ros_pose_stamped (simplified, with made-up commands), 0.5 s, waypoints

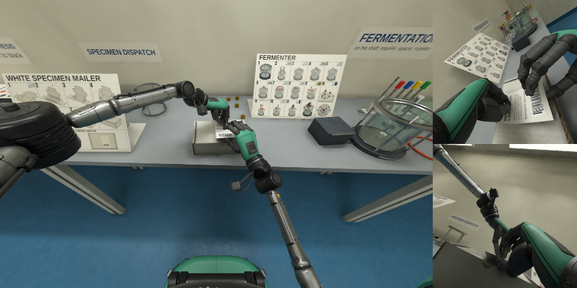R 534 -40 926, 80 50 -33, 35 7 94, 30, tips 15 22 123, 21 67 125, 4 67 125, -12 68 122, -28 70 109. L 620 -25 906, 8 -18 -98, -43 88 -19, 0, tips 15 -46 122, 21 -54 126, 4 -49 124, -13 -51 122, -27 -53 109. Base. Head 0 40. Camera 138 1 1295, 68 0 -73, 0 -100 0
right_pose: {position: {x: 0.5343, y: -0.0398, z: 0.9262}, orientation: {x: 0.439, y: 0.688, z: 0.522, w: 0.248}}
right_gripper: {position: 0.0301}
right_thumb: {thumb_x: 0.0148, thumb_y: 0.0222, thumb_z: 0.1235}
right_index: {index_x: 0.0209, index_y: 0.0675, index_z: 0.1254}
right_middle: {middle_x: 0.0039, middle_y: 0.0671, middle_z: 0.1248}
right_ring: {ring_x: -0.0124, ring_y: 0.0676, ring_z: 0.1217}
right_little: {little_x: -0.0276, little_y: 0.0696, little_z: 0.1095}
left_pose: {position: {x: 0.6203, y: -0.0254, z: 0.9065}, orientation: {x: -0.226, y: 0.969, z: -0.095, w: 0.021}}
left_gripper: {position: 0.0000}
left_thumb: {thumb_x: 0.0154, thumb_y: -0.0464, thumb_z: 0.1224}
left_index: {index_x: 0.0210, index_y: -0.0541, index_z: 0.1257}
left_middle: {middle_x: 0.0042, middle_y: -0.0486, middle_z: 0.1240}
left_ring: {ring_x: -0.0125, ring_y: -0.0512, ring_z: 0.1217}
left_little: {little_x: -0.0273, little_y: -0.0528, little_z: 0.1091}
base: {forward: 0.0000, left: 0.0000, turn_left: 0.000}
head: {pan: 0.000, tilt: 0.698}

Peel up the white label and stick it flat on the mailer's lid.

right_pose: {position: {x: 0.5015, y: -0.0729, z: 0.9384}, orientation: {x: 0.449, y: 0.703, z: 0.498, w: 0.237}}
right_gripper: {position: 0.0302}
right_thumb: {thumb_x: 0.0150, thumb_y: 0.0232, thumb_z: 0.1244}
right_index: {index_x: 0.0209, index_y: 0.0680, index_z: 0.1253}
right_middle: {middle_x: 0.0040, middle_y: 0.0666, middle_z: 0.1248}
right_ring: {ring_x: -0.0124, ring_y: 0.0676, ring_z: 0.1216}
right_little: {little_x: -0.0270, little_y: 0.0702, little_z: 0.1095}
left_pose: {position: {x: 0.6211, y: -0.0243, z: 0.9003}, orientation: {x: -0.227, y: 0.969, z: -0.092, w: 0.021}}
left_thumb: {thumb_x: 0.0160, thumb_y: -0.0561, thumb_z: 0.1185}
left_index: {index_x: 0.0202, index_y: -0.0445, index_z: 0.1226}
left_middle: {middle_x: 0.0038, middle_y: -0.0469, middle_z: 0.1231}
left_little: {little_x: -0.0274, little_y: -0.0535, little_z: 0.1092}
base: {forward: -0.0001, left: -0.0001, turn_left: 0.000}
